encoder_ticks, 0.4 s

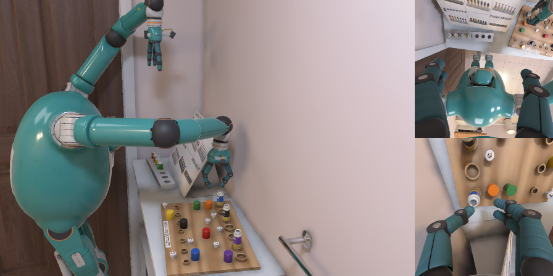R joints 89 64 -82 84 -79 84 47, 508 -282 108, -7 2 -100, -98 16 7, 33, tips 0 -25 145, 12 25 147, -12 24 146. L joints 148 37 -84 62 -42 114 -24, 340 -4 529, 0 0 -100, 0 -100 0, 126, tips 0 75 145, 12 -74 147, -12 -74 147. Torso joints 486. Base. Camera 30 -1487 723, 32 89 -32, 94 -33 3
3061,2777,1120,3001,1150,3005,2577,33,0,-25,145,12,25,147,-12,24,146,3731,2465,1092,2750,1571,3343,1776,126,0,75,145,12,-74,147,-12,-74,147,486,0,0,2048

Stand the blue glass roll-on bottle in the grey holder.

3057,2754,1119,2941,1145,3005,2543,33,0,-25,145,12,25,147,-12,24,146,3730,2465,1092,2749,1571,3343,1776,126,0,75,145,12,-74,147,-12,-74,147,486,0,0,2048
